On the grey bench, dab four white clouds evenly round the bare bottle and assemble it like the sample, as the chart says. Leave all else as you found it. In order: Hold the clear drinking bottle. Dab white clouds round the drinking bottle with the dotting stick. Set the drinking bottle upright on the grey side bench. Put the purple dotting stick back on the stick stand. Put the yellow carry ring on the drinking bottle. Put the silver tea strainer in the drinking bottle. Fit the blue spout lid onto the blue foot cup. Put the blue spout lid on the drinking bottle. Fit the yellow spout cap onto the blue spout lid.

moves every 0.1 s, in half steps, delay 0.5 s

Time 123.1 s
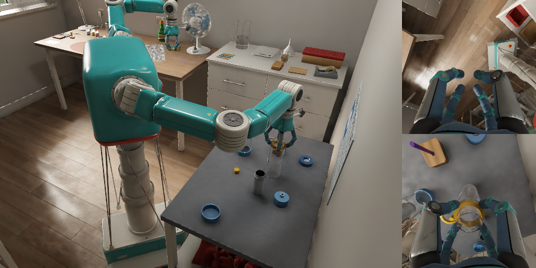C535 R575660470500600500473500404053t500467623i533500623m500534623r467500623e522614422 L461635657500600500580500440028t500521623i521500623m500480623r480500623e388581658

Ri507500500r493500500
hold
hold
hold
R499494499
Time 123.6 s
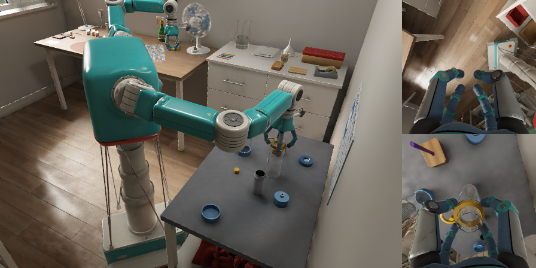C535 R575660470500600500473500404070t500458623i542500623m500542623r458500623e522614422 L461635657500600500580500440028t500521623i521500623m500480623r480500623e388581658

R499486499
R499474499
R497458500
R493446496
R479452490
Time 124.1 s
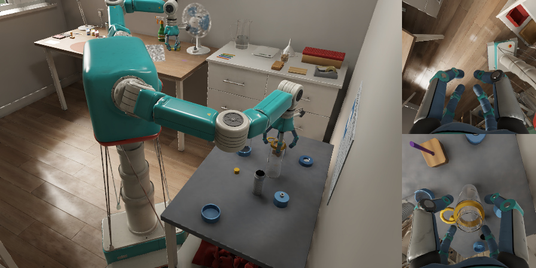C535 R575660470500600500473500404075t500455623i545500623m500545623r455500623e522614422 L461635657500600500580500440028t500521623i521500623m500480623r480500623e388581658

R463468481
R444488471
R430504463
R426516456501500501500
